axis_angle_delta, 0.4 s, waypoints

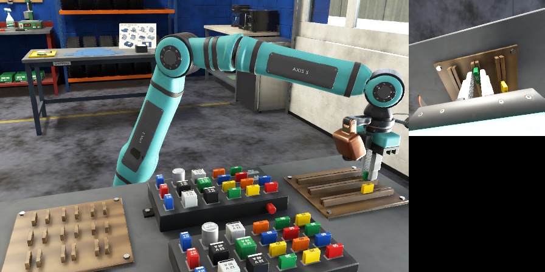R 548 614 33, 0 0 -100, 100 7 0, 16. Camera 1283 1 460, -91 22 -36, 23 97 0

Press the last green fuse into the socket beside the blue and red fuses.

position: 0.0 0.0 0.7; gripper: 0.0
